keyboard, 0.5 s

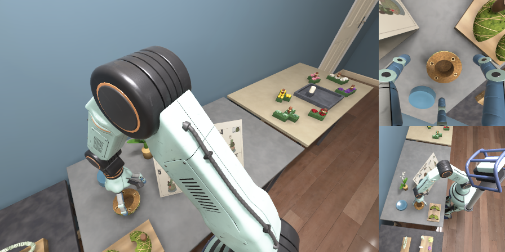R -249 647 302, 2 100 -1, -75 0 -66, 135, tips 0 -76 147, 65 38 147, -65 38 147. Base. Camera 765, 0 68 73, 100 0 0

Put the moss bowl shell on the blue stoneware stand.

> a10 f6 s3
